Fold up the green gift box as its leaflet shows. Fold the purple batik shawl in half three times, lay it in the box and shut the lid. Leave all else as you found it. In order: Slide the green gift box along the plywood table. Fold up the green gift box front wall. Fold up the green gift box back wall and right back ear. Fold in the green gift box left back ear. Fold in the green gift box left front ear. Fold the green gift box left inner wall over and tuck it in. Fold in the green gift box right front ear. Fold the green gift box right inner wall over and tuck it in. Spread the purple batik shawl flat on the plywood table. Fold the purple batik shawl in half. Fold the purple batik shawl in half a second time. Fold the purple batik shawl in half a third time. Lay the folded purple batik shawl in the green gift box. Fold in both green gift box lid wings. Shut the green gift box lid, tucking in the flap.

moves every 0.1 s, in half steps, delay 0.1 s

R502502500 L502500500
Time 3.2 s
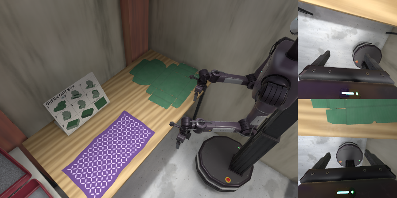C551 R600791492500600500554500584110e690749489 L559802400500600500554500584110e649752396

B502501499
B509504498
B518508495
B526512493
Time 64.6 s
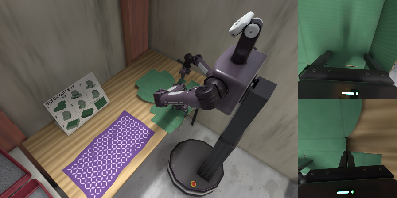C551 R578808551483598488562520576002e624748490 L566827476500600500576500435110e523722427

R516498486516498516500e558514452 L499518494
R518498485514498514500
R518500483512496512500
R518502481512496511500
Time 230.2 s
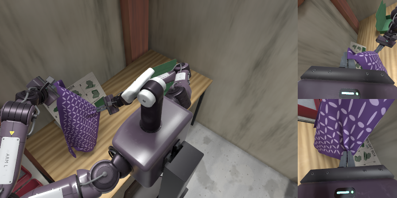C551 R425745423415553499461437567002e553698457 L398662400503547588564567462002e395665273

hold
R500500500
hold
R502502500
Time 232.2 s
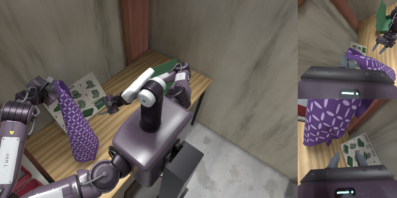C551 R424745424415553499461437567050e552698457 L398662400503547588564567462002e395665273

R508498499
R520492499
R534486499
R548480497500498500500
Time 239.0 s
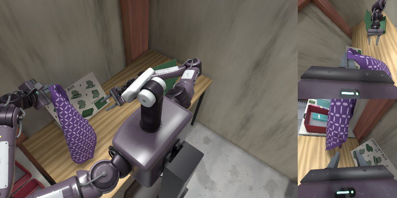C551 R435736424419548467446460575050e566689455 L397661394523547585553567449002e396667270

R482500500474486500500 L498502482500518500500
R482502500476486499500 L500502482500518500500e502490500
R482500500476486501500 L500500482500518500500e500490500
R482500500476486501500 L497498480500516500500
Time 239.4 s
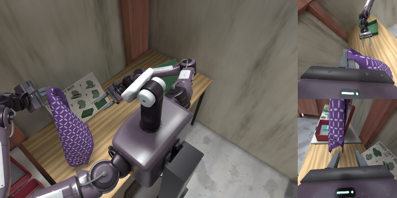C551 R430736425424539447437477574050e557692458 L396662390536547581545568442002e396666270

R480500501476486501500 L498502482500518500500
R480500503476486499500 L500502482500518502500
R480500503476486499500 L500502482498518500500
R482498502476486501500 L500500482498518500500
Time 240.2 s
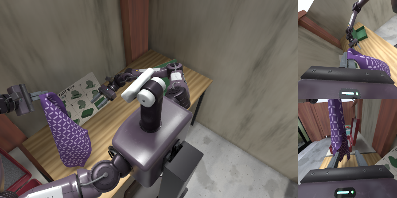C551 R422735426437518425424500564050e542699459 L394662384553547571531567433002e395663274

hold
hold
hold
hold
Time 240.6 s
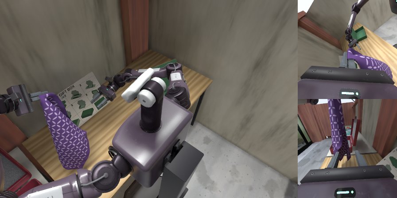C551 R422735426437517425423500564050e541699459 L395661383553547571530567433002e395663274

L502504498
hold
hold
hold
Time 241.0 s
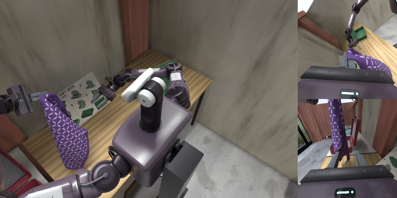C551 R422735426437518425424500564050e541699459 L394662383553547571531567433002e395663274

hold
hold
hold
hold
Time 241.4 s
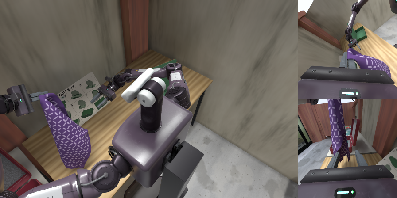C551 R422735426437518425424500564050e541699459 L394662383553547571531567433002e395663274

hold
hold
hold
hold
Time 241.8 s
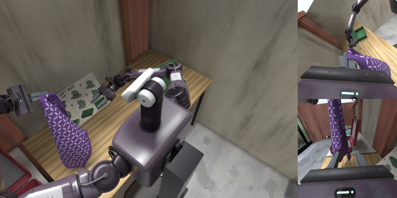C551 R422735426437518425424500564050e541699459 L394662383553547571531567433002e395663274

hold
hold
hold
hold
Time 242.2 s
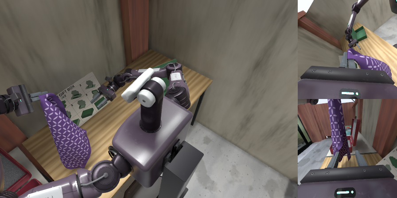C551 R422735426437518425424500564050e541699459 L394662383553547571531567433002e395663274

hold
hold
hold
hold
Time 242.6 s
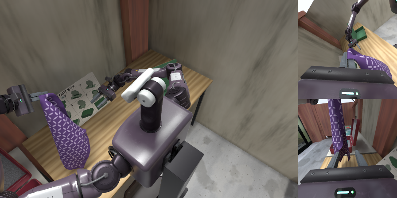C551 R422735426437518425424500564050e541699459 L394662383553547571531567433002e395663274

hold
hold
hold
hold
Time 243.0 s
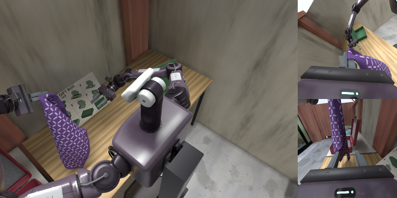C551 R422735426437518425424500564050e541699459 L394662383553547571531567433002e395663274

hold
hold
hold
hold
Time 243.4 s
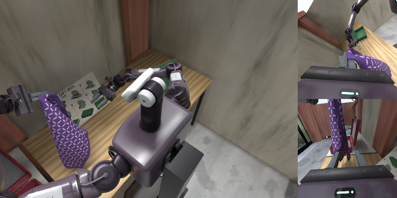C551 R422735426437518425424500564050e541699459 L394662383553547571531567433002e395663274

hold
hold
R505500495500502500500 L502502500504496499500
R509498493500506500500 L502502502508492499500
R513496490500510502500 L503500504510488499500
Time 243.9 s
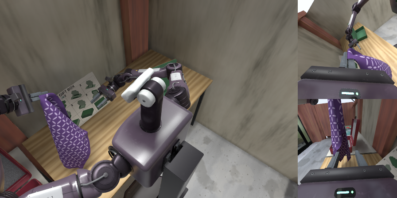C551 R422735425436518425424500565050e542699459 L394662384552546572531568434002e395664273

R516496486498510502500 L503500504512486498500
R516496486498512500500 L501500506514484498500
R516494486500512500500 L501500506516484498500
R516496486500512502500 L501500504516484498500
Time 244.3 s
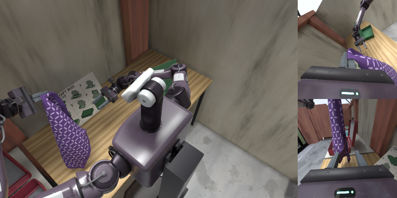C551 R425734423430517430429500571050e549700458 L394662385545539581539573443002e398669266

R516496486498512502500 L499500504516482498500
R518496487498512502500 L501500504516482498500
R518496487500512502500 L501502504514484498500
R516494486500512500500 L501500504514484498500
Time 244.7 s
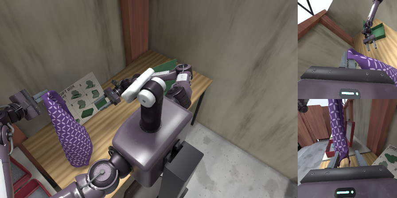C551 R428733420424516437436500577050e556699456 L393662386534528590546578458002e402673258

R516494486498512500500 L501500504516484498500
R516496486498512502500 L499500504516484498500
R516496488498512502500 L499500504516482498500
R518496487500514502500 L499502504514482498500
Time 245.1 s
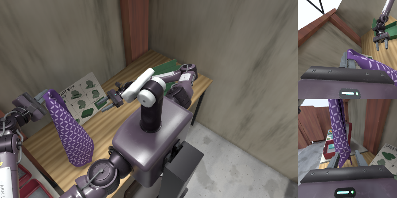C551 R431732417418515445444500583050e563697455 L393662387523517596552581473002e406675253

R518496485500512502500 L500502502514484496500
R514496488498510500500 L500500502512488496500
R509498493498506500500 L500500500508490499500
R505500495 L500502500504494499500
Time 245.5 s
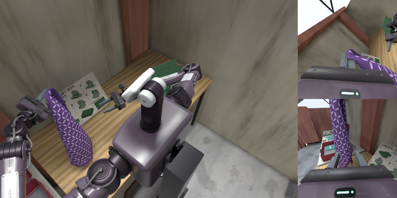C551 R435731415413514452452500588050e567695453 L392661388512507599556582487002e410675249

R504502497500502500500
hold
L504500497
hold
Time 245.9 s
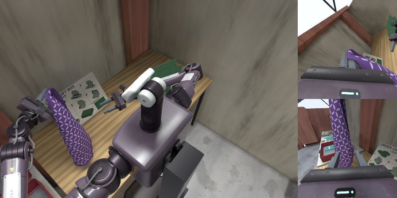C551 R435730415412514454454500589050e568695453 L392662389509506599557582490002e410675248

hold
hold
L504500499
hold
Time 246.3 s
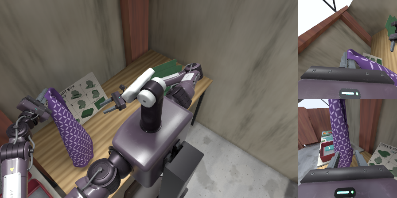C551 R435730415412514454453500589050e568695453 L392662389509506599557582490002e410675248

hold
L502500498
hold
hold
